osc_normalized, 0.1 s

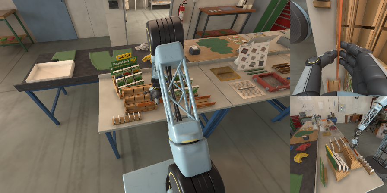R 710 -115 127, 9 -4 -100, 99 -9 9, 0, tips 0 -14 175, 30 10 178, 0 10 178, -30 10 178. Base. Camera 17 181 981, 66 -19 -73, -28 -96 0

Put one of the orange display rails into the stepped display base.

[0.015, 0.140, -0.003, -0.008, 0.001, 0.006, 1.00, 0.000, 0.000, 0.000, 0.000, 0.000, 0.000, 0.000, 0.000, 0.000, 0.000, 0.000, 0.000, 0.000, 0.000, 0.000]
